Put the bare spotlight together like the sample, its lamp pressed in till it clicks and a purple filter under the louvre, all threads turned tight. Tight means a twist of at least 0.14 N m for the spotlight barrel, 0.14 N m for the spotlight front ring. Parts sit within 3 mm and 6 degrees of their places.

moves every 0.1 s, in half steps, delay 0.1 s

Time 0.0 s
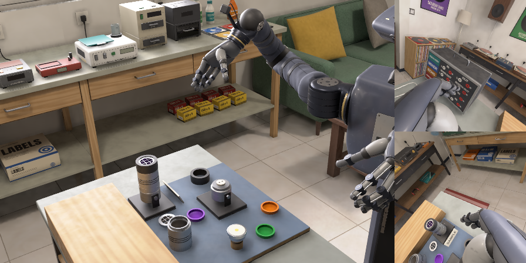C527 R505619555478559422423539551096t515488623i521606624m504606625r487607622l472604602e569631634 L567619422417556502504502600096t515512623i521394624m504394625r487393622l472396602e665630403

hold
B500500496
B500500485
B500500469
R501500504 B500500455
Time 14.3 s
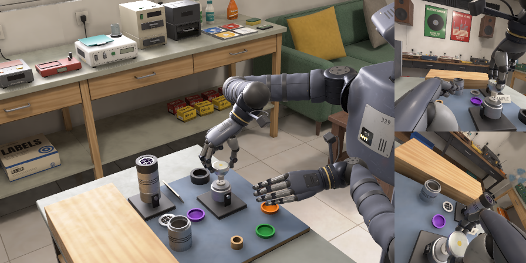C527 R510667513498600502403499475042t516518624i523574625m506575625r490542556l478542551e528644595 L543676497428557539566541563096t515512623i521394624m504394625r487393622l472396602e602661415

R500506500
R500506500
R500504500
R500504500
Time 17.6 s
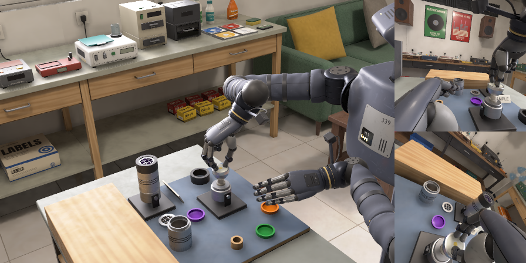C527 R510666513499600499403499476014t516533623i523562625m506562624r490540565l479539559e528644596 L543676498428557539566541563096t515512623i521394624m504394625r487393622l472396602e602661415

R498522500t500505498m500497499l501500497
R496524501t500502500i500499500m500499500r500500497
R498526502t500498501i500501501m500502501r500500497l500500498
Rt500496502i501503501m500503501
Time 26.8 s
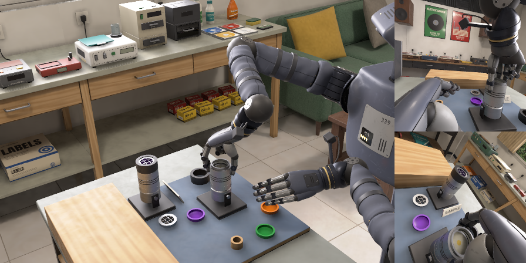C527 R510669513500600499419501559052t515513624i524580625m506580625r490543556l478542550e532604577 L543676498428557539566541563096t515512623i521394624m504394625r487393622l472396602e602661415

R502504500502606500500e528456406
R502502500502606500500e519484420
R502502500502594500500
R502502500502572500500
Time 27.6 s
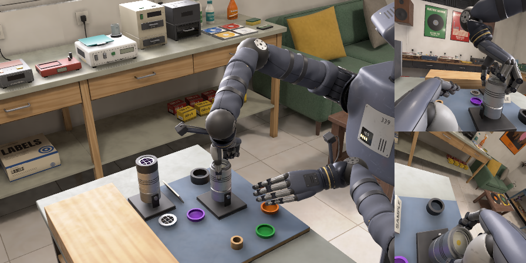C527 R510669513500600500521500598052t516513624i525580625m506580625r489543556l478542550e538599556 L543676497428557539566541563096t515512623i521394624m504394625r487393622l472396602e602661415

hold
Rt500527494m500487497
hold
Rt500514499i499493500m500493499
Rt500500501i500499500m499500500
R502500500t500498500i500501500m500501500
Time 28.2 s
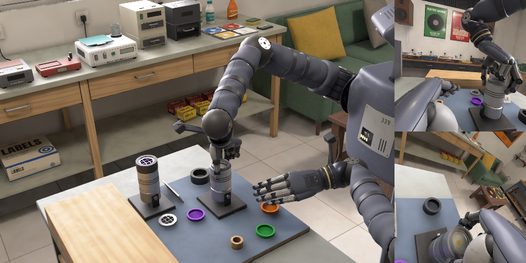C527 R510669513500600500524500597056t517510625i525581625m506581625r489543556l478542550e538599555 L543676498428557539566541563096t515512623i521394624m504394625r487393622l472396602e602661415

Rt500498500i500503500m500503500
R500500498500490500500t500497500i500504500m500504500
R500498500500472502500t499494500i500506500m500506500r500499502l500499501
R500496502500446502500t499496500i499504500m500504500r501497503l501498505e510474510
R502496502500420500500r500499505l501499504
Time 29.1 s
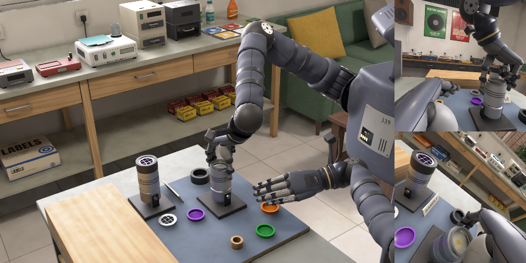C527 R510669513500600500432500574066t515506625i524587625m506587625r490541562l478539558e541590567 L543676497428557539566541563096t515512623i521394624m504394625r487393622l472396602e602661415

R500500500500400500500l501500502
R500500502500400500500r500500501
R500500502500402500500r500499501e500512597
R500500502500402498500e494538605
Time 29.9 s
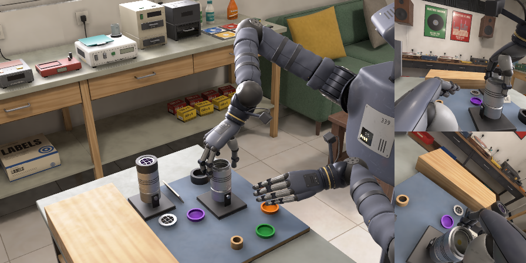C527 R511669513500600501423501437066t515506625i524587625m506587625r490540566l479539560e539601607 L543676498428557539566541563096t515512623i521394624m504394625r487393622l472396602e602661415

R496500501498424500500
R496500499500428498500e488556526
R498502500500428498500
R498502502500426498500
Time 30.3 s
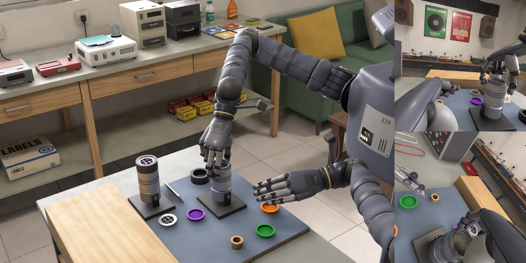C527 R510669513500600501469501405066t515506625i524587625m506587625r490540566l479539560e537613613 L543676497428557539566541563096t515512623i521394624m504394625r487393622l472396602e602661415

R498500500500420500500
R500500500500414500500
R500502498500408500500
R498502498500404500500
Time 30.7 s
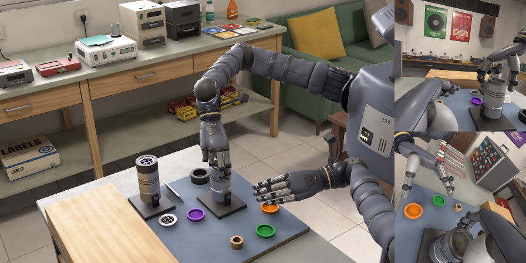C527 R510669514500600501533501406066t515506625i524587625m506587625r490540566l479539560e532622606 L543676497428557539566541563096t515512623i521394624m504394625r487393622l472396602e602661415

R500502498500400498500e472518418
R500500500500398500500
R500500500500400500500
R500500498502402500500e489500398
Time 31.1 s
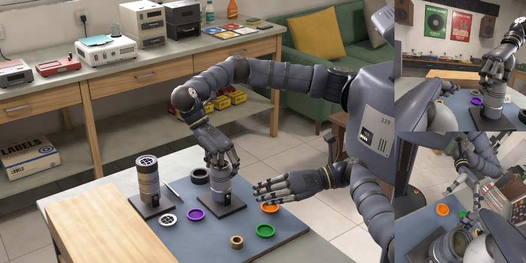C527 R510669513501600499589499455066t515506625i524587625m506587625r490540566l479539560e527626587 L543676497428557539566541563096t515512623i521394624m504394625r487393622l472396602e602661415

R500500498502430502500
R500498500502470502500
hold
hold
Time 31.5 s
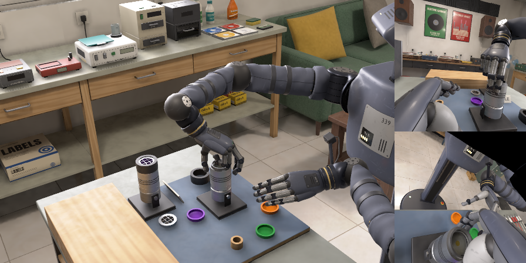C527 R510669513501600500599499485066t515506625i524587625m506587625r490540566l479539560e526626578 L543676497428557539566541563096t515512623i521394624m504394625r487393622l472396602e602661415

R500500500
hold
hold
R502500500
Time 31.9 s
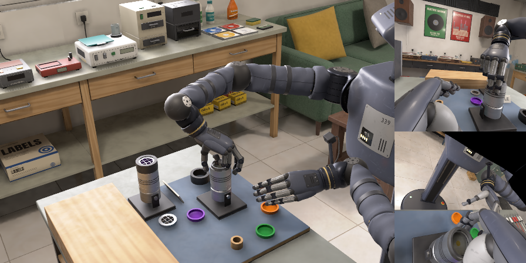C527 R510669513501600500599499485066t515506625i524587625m506587625r490540566l479539560e526626578 L543676497428557539566541563096t515512623i521394624m504394625r487393622l472396602e602661415

hold
hold
R500502498t500501500i500498500m500498500
Rt500509500i500490500m500490500
R500502500t500511500i500488500m500488500
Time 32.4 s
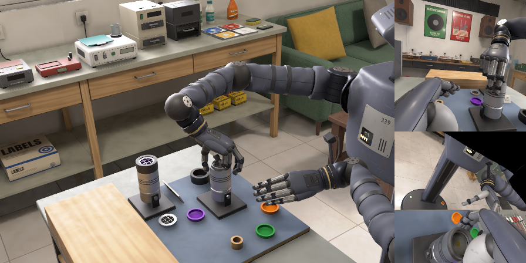C527 R510669513501600500599499485065t515507625i524586625m506586625r490540566l479539560e526626578 L543676497428557539566541563096t515512623i521394624m504394625r487393622l472396602e602661415

R500502502500508500500t500511500i500488500m500488500
R500500502500544502500t500504500i500499500m500501500
R498500502500584502500t502515498i499496499m500497498r500500498l500501498e506496580
R498502502500600500500t502525496i499492498m500493497r500500497l501500497
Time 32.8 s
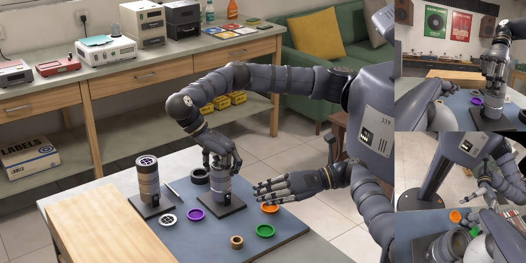C527 R510669513500600501596500471054t515510625i524579626m506579626r490540566l479539560e526626582 L543676497428557539566541563096t515512623i521394624m504394625r487393622l472396602e602661415

R500500502498604500500t503526495i499489498m500490497l501500497e521488598
R502500502498606500500t503527495i499485498m500486497r500500497l501500497
R504500501498604500500i498484498m500485497r500500497e533476584
R504498499498596500500t504526495l500500498e533460563
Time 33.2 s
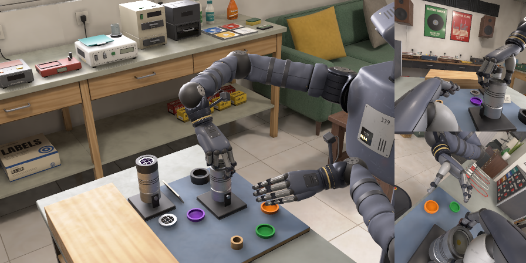C527 R510670513500600501538501407052t514513624i524580625m506580625r490540562l479539556e532622607 L543676497428557539567541563096t515512623i521394624m504394625r487393622l472396602e602661415

R504500499498588500500m500486497r500500497l500500498
R504500501498582500500e527450526
R504498501500578500500t505527495i499486498r500501497l500501498
R504500499500576500500
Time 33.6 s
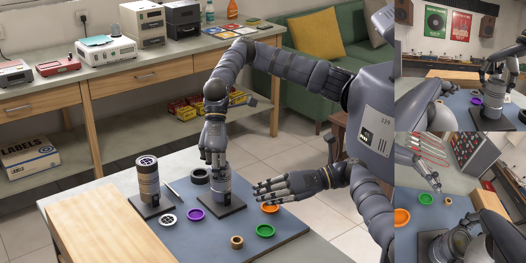C527 R510669513500600500473500404052t514513624i524580625m506579625r490540559l479539553e538611613 L543676497428557539567541563096t515512623i521394624m504394625r487393622l472396602e602661415

R506500499500574500500e504470487
R506500499500576500500r500501499l500501499e490500479
R506500497500580500500e482506467
R506500497502590500500
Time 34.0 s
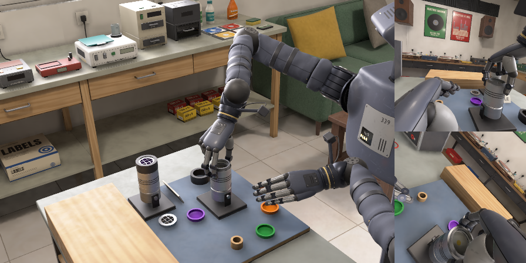C527 R510670513501600500424500435052t514513624i524580625m506579625r490542557l478541552e537609608 L542676498428557539567541563096t515512623i521394624m504394625r487393622l472396602e602661415

R506500497502598502500i498485498r499501499l500501499
R506500497502604502500e486466405
R505500495502604500500
R503500495502604500500e498470391
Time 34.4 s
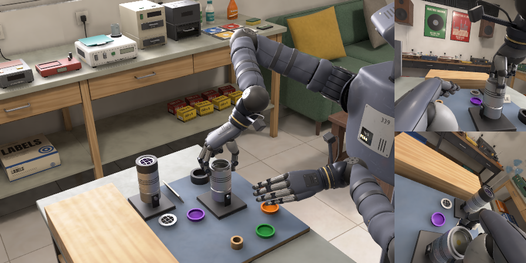C527 R510670514500600499400501504052t515513624i524580625m506579625r490542556l478542551e534603589 L543676498428557539566541563096t515512623i521394624m504394625r487393622l472396602e602661415

R503500495502604500500
R503500495502606502500e502494404
R501500496502606500500e511488409
R501500496502604500500e516488418
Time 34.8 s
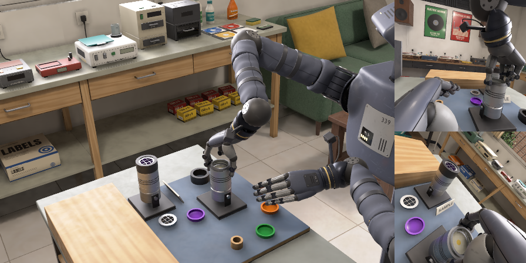C527 R510670514500600499426500567052t515513624i524580625m506579625r490542556l478542551e534600574 L543676498428557539566541563096t515512623i521394624m504394625r487393622l472396602e602661415

R501500496502600500500
R501500496500582500500e501516457
R499500496500562500500
R499500496500552500500
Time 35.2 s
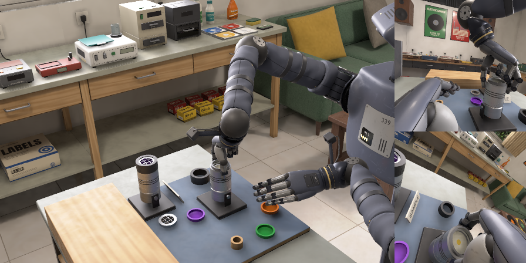C527 R510670513500600500495500600052t516513624i524581625m506579625r490542556l478542551e536602559 L543676498428557539566541563096t515512623i521394624m504394625r487393622l472396602e602661415

R500500498500548500500e515486469
R500500498500532500500e525468469
hold
hold
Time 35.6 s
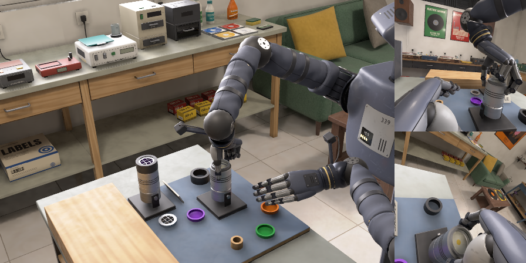C527 R510670513499600500523500597052t517513624i524581625m506579625r490542556l478542551e538599555 L543676497428557539566541563096t515512623i521394624m504394625r487393622l472396602e602661415

hold
R500498498t501515498i499491499m500492498
R500496498t500501500i500499500m500499500
Rt500499500i500501500m500501500
R500496498500498500500t500497500i500502500m500502500
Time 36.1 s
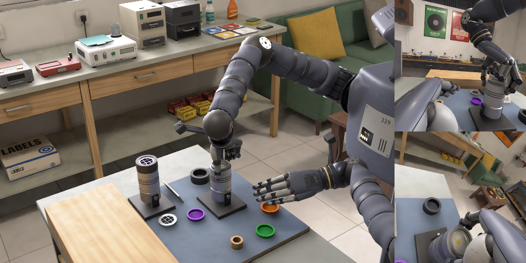C527 R510669513500600500523500597055t516511624i524582625m506581625r490542556l478542551e538599555 L543676497428557539566541563096t515512623i521394624m504394625r487393622l472396602e602661415

R500498498500482500500t500497500i500503500m500503500
R500500500500460500500t500493500i500506500m500506500r500499502l500499501
R500500500500432500500t499495500i500506500m501506500r500500504l500498504
R500500500500410500500t499498500i500503500r500499503l501497504e511468531
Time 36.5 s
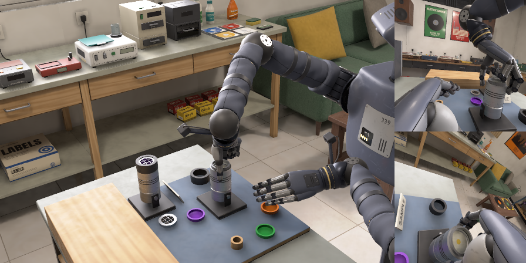C527 R510669513500600500493500600067t516506624i524588625m506587625r490542558l478541552e539596557 L543676497428557539566541563096t515512623i521394624m504394625r487393622l472396602e602661415

R502498502500402500500i500499500m500501500r500499506l501499505
R502498502500400500500t499501500
R500500502500400500500m500499500r500499505l501500503e505476566
R500500502500402500500r500500502l500500502
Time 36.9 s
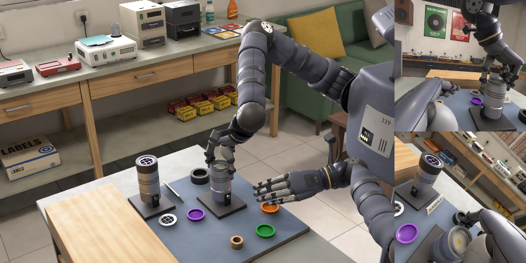C527 R510669513500600500425500567067t515506624i524587625m506588625r490541564l479539557e541590569 L543676497428557539566541563096t515512623i521394624m504394625r487393622l472396602e602661415

R500500500500402500500r500500502l500500502
R500500500500400500500r500500501e498506594
R500500502500400500500
R500500502498402498500e491550611
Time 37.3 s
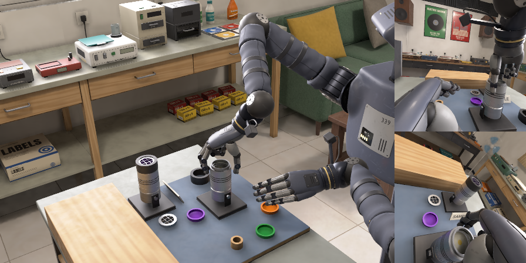C527 R510669513500600501400500496066t515506624i524587625m506587625r490540566l478539559e540591589 L543676497428557539566541563096t515512623i521394624m504394625r487393622l472396602e602661415

R500500502498404498500
R498502502500406500500
R498500502500414500500
R498500500498422498500
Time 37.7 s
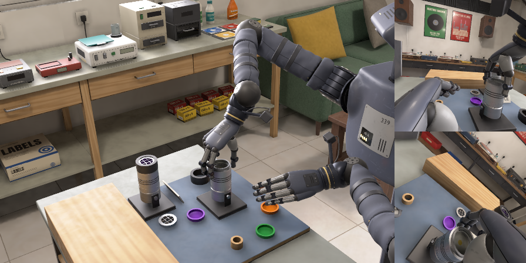C527 R511669513500600501423500437066t515506624i524587625m506587625r490540566l478539559e539600605 L543676498428557539567541563096t515512623i521394624m504394625r487393622l472396602e602661415

R496500501498426498500
R496500501500428498500e486562523
R496500501500428498500
R498502502500422498500
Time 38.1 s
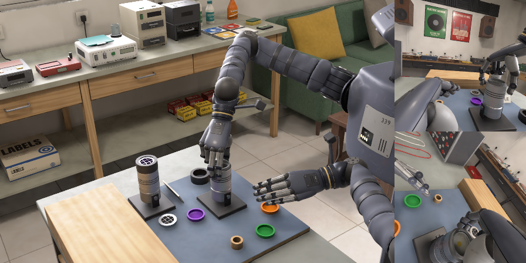C527 R510669513500600501469501405066t515506624i524587625m506587625r490540566l478539559e538611613 L543676497428557539566541563096t515512623i521394624m504394625r487393622l472396602e602661415

R500502500500416500500
R500502498500412500500
R500500498500406500500e472530444
R500500498500402500500
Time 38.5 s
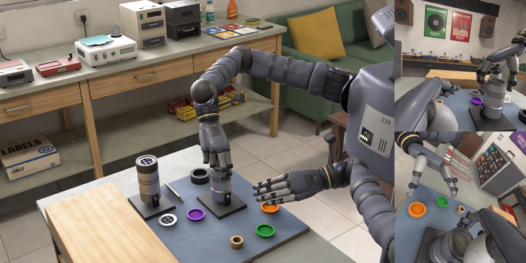C527 R510669513500600501533501406066t515506624i524587625m506587625r490540566l478539559e533622608 L543676497428557539566541563096t515512623i521394624m504394625r487393622l472396602e602661415

R500500498500400500500e473514411
R500502500500398500500
R500500500500400500500e485502401
R500502500502412500500
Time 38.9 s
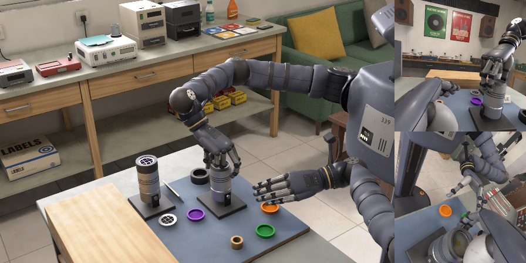C527 R510669513501600499593499464066t515506624i524587625m506587625r490540566l478539559e526626585 L543676497428557539566541563096t515512623i521394624m504394625r487393622l472396602e602661415

R500500498502450502500
R500500500
hold
R498500502502500502500
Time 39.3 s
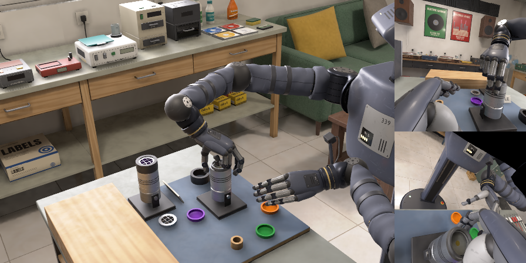C527 R510669513501600500599499485066t515506624i524587625m506587625r490540566l478539559e526626578 L543676498428557539566541563096t515512623i521394624m504394625r487393622l472396602e602661415

hold
hold
Rt500506500i500494500m500494500
R500502502t500512500i500488500m500488500
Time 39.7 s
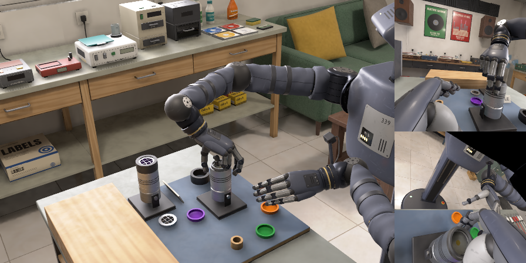C527 R510669513500600500599500485066t515506624i524587625m506587625r490540566l478539559e526626578 L543676497428557539566541563096t515512623i521394624m504394625r487393622l472396602e602661415

Ri500488500m500488500
R502502500500508500500t500500499i500501500m500500499
R500502500500544500500t501510499i499497499m500498499r500500499l501500499
R498502502500584500500t502521497i499493499m500494498r500500497l501500497e508494584
